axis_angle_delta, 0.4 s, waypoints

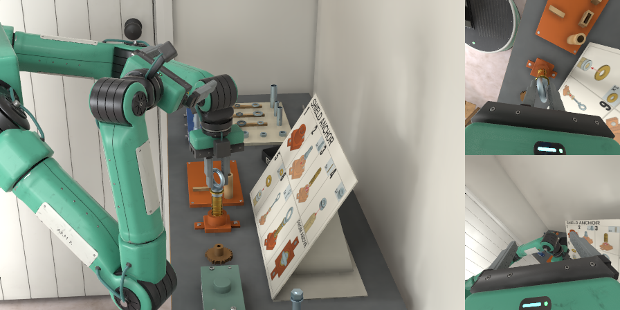R 415 -362 455, 75 65 -7, 57 -71 -42, 110. L 538 -207 120, 0 0 -100, 100 -5 0, 24. Camera -7 -1615 951, 34 82 -45, 92 -38 0

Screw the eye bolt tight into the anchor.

right position: 0.0 0.0 0.0; rotation: -0.67 -0.74 0.00 0.1
left position: 0.0 0.0 0.0; rotation: 0.39 0.74 -0.54 0.2; gripper: 0.0
